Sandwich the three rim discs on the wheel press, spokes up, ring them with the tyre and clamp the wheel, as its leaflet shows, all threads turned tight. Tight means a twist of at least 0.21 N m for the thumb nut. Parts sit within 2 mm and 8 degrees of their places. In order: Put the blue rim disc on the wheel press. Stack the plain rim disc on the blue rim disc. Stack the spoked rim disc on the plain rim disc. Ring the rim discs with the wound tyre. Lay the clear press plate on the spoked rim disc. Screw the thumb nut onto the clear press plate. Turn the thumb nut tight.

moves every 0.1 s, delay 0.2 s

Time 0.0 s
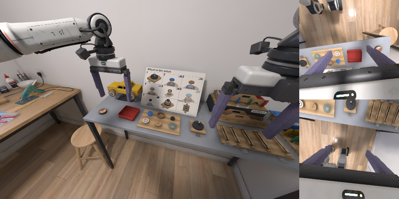C535 R565561297500600500597500474128e617505243 L461566346500600500403500526128e404511299

hold
B503500494
B511500480
B521499462
L503501502 B529499448
R502501501 B533498441
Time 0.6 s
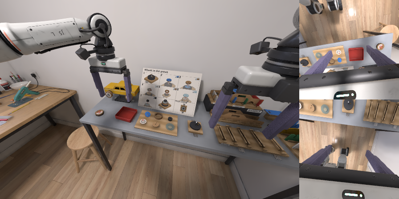C535 R565561297500600500597500474128e616505245 L461566346500600500403500526128e403511297

B532498443
R501500499 B527499452
R500500499 B518500468
B507500486
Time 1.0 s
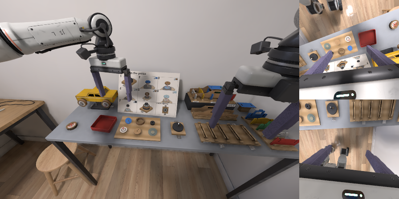C535 R565561297500600500597500474128e616505244 L462566346500600500403500526128e402511296

R497499499 L497499498
hold
hold
hold
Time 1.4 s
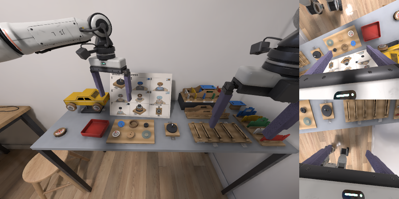C535 R565561297500600500597500474128e617505244 L461566346500600500403500526128e404511299

hold
L500500500
hold
hold
L500506501501497501460
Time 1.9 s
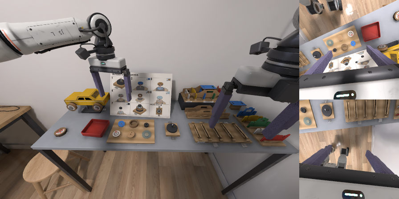C535 R565561297500600500597500474128e617505244 L461566346500600500403500526128e404511299

L499515502503493502460
L498535505508485504460
L496554508512477506500
L496567510516472506500e502513507
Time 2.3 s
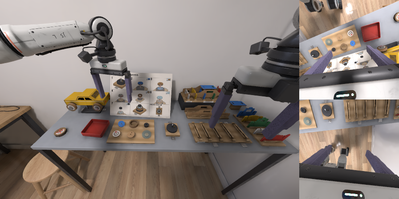C535 R565561297500600500597500474128e617505243 L461569346498600502402498521128e403512299

L496572511519469505460e509514511
L497569510520471503468
L497561509518475502500
L499541506513483500500
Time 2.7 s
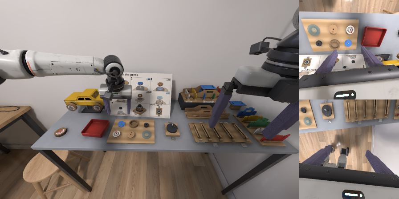C535 R565561297500600500597500474128e617505243 L459596350484596521403488479088e405517302

L500521503508491499500
L499508501
L500502500501499500500
L500500501
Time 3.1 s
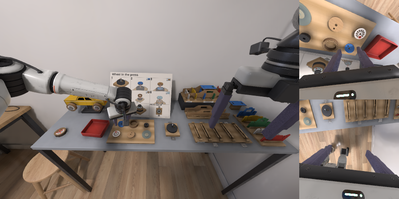C535 R565561297500600500597500474128e617505243 L459615353475590534413494452057e410524307

hold
hold
hold
L497507503498499503500
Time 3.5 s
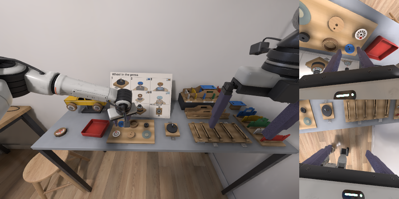C535 R565561297500600500597500474128e617505243 L458616353474590535413494451057e411525308

L495514505498499505500
L496513504499499504500
L497508503
L498503502500500500500
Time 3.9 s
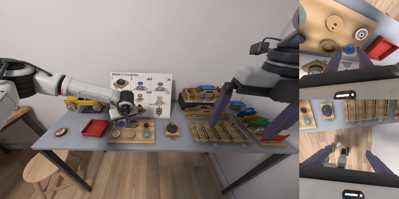C535 R565561297500600500597500474128e617505243 L457620354470590533414489450057e413526309

hold
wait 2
L500500500500500500474
hold
hold
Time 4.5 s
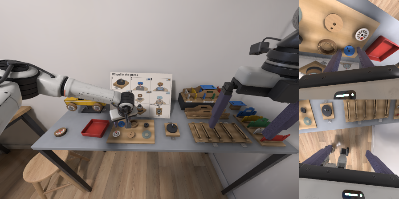C535 R565561297500600500597500474128e617505243 L457621355469589533414489450057e414527310

hold
hold
hold
L500496500
L500490500
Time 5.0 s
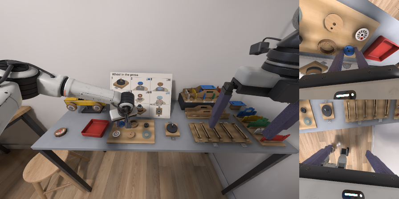C535 R565561297500600500597500474128e617505243 L457621355469589532414489450039e414527310

L503481499
L507471499499498499500e500484496
L518471498498495496500e507485499
L535479497498491492500e517492504
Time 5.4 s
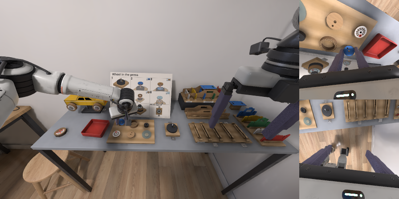C535 R565561297500600500597500474128e617505243 L457615355470590532414489450039e414525309

L548490495497488490500e526498508
L555497494496486489500e533503510
L558500494496485488500e534506509
L559501493496485487500e535508508
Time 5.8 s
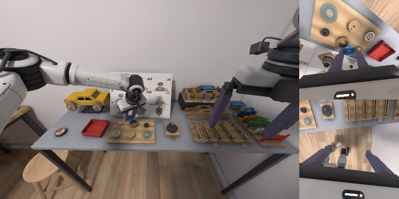C535 R565561297500600500597500474128e617505243 L474607353476594525422497438039e421521310

L559500493495485488500e535509506
L558500494494485489500e537509504
L558501494494484489500
L559501494494484489500
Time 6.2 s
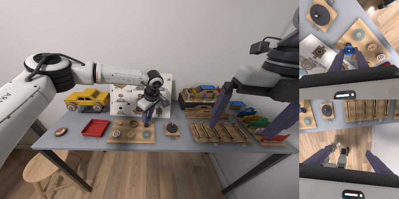C535 R565561297500600500597500474128e617505243 L500607351489599513439503421039e437524314

L556502494493485490500
L551504495493486492500
L540504496495489494500
L524503498498494496500
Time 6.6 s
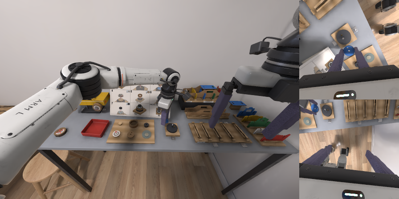C535 R565561297500600500597500474128e617505243 L525608348501600501460501408039e455530314

L511503500500497497500
L503505501
L500505500
hold
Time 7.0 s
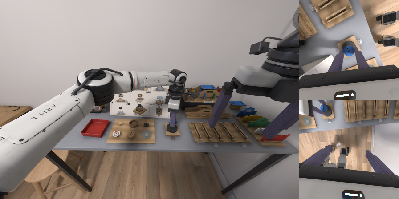C535 R565561297500600500597500474128e617505243 L534609347507600498469500405039e464534312

hold
hold
L500501501
L500503501
L500505500500501500500
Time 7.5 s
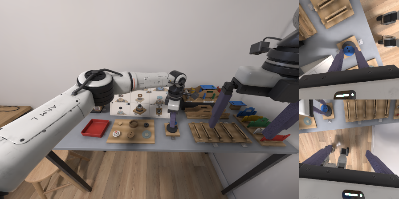C535 R565561297500600500597500474128e617505243 L534610347507600498468500405039e464535312

L500506500
L499505501
L499505500
hold
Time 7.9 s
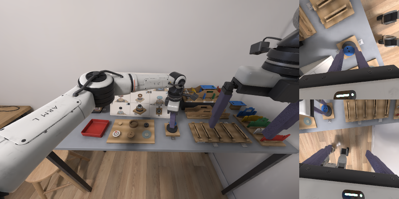C535 R565561297500600500597500474128e617505244 L534612347507600498468500405039e464535313

hold
hold
L500502501500500501500
L500504501501500502500
L500507500502500505500
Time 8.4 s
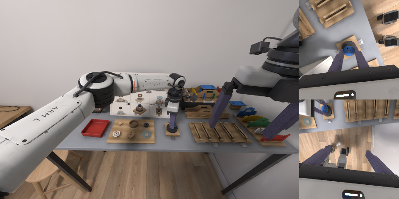C535 R565561297500600500597500474128e617505243 L534613347507600498468500405039e464536313

L500507499502500506500
L501506500
L500506500
L500506500500500500500
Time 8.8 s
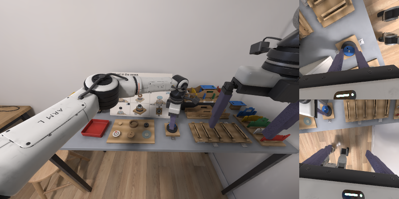C535 R565561297500600500597500474128e617505243 L534616347501600500468500405039e468537311

L500506500
L501505500
L500504500
L500503500
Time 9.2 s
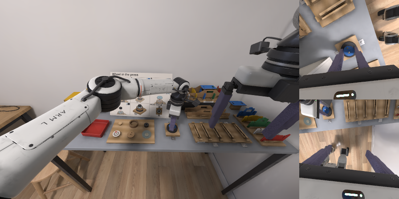C535 R565561297500600500597500474128e617505243 L534618347500600500468500405039e469538311

hold
hold
L500502500499500500518
hold
hold
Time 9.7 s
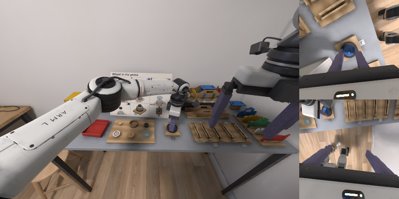C535 R565561297500600500597500474128e617505244 L534619348500600500468500405039e469539311

hold
hold
hold
L500499501
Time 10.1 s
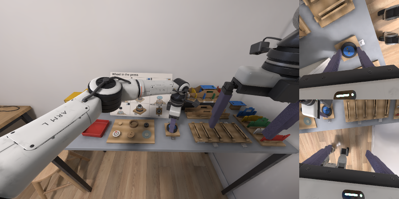C535 R565561297500600500597500474128e617505244 L534619347500600500468500405057e470539311

L500493501
L498482500500498500500
L493472499500495500500
L482473496500487500500
L468483494500475500500
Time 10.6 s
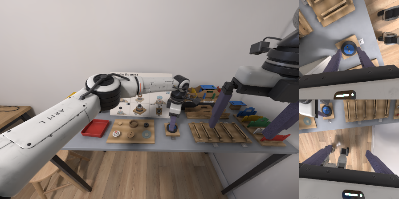C535 R565561297500600500597500474128e617505243 L533614347500600500470500405057e469537311

L456492492500466500500
L449497490499460500500e448482505
L446500488499458500500
L446501488499457500500
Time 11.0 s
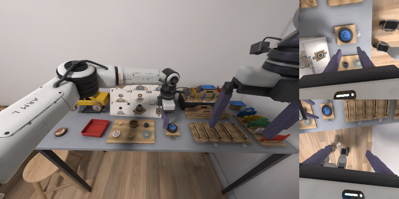C535 R565561297500600500597500474128e617505243 L518607344500600501510501400057e453529314

L445503489499457501500
L445508490499457501500
L448514490499459500500
L452520490499463500500
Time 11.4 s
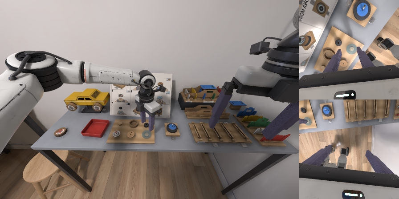C535 R565561297500600500597500474128e617505243 L495608340500600501568500427057e429523313

L463519492499471501500
L478513495499482501500
L490507497500492501500
L496503499
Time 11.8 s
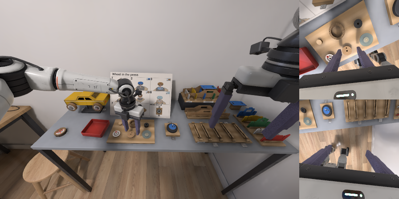C535 R565561297500600500597500474128e617505243 L476615336500600500595500468057e411525308

hold
L500500500499500500500
hold
L500500500500500500500
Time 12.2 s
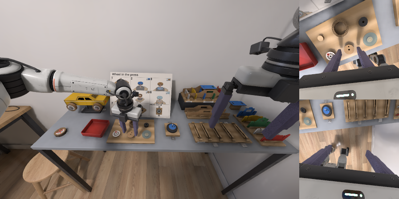C535 R565561297500600500597500474128e617505243 L475616335500600500596500472057e409525307

L500503500
L499508500e502500501
L499511499
L500508500
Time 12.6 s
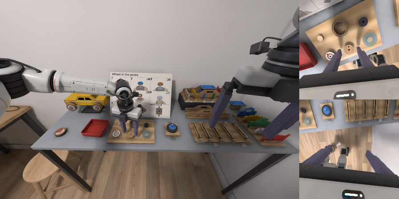C535 R565561297500600500597500474128e617505243 L475617335500600500596500472057e409526307

L500505500
hold
L500501500
hold
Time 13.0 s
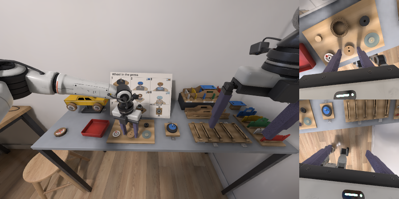C535 R565561297500600500597500474128e617505243 L474621335500600500596500472057e410526308

hold
L500500500500500500474
hold
hold
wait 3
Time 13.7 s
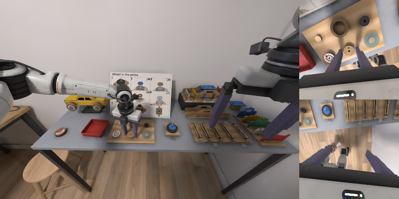C535 R565561297500600500597500474128e617505243 L475621335500600500596500472040e410526308

L500497500
L500491500
L502481500500501500500
L506470501500504500500
L517470504500511500500
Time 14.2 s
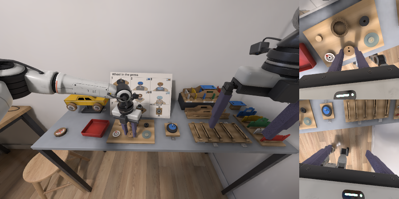C535 R565561297500600500597500474128e617505243 L474619335500600500596500472040e410526307

L532480506500519499500
L544491509500527499500
L551497511501531498500
L554500511501533497500e545504511
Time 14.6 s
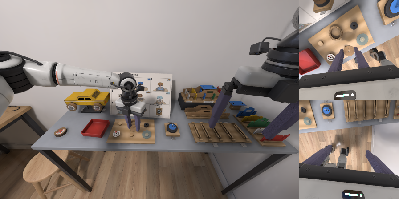C535 R565561297500600500597500474128e617505244 L482608337501600500590499457040e415522309

L555500511501533497500
L555501511502533498500
L554501511502534497500
L552502512503532497500
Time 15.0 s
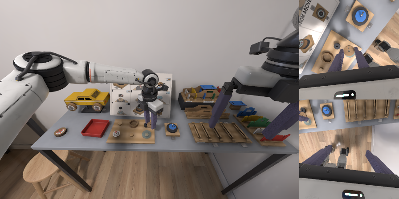C535 R565561297500600500597500474128e617505243 L505607341503600499559497419040e435524314

L548504511503529497500
L538504508503523498500
L522503505502514499500
L510502504501507499500
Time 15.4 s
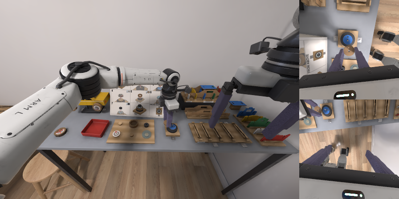C535 R565561297500600500597500474128e617505243 L528608346506600499515498401040e457530314

L503505502
L500505501
hold
hold
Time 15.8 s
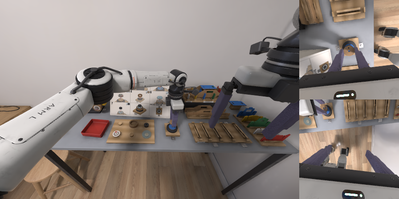C535 R565561297500600500597500474128e617505243 L534609347507600499501499400040e464533312

L500501500
L500503499
L500505499
L500506500
L500505501
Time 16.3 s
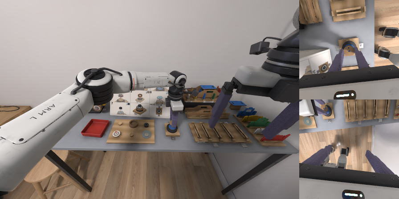C535 R565561297500600500597500474128e617505243 L534611347507600500501500400040e464534313

L499504500
hold
hold
hold
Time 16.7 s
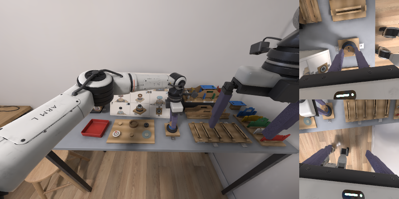C535 R565561297500600500597500474128e617505243 L534613347507600500501500400040e464535313

L500502500500500501500
L500505500500500502500
L500507500500500504500
L501506500501500506500
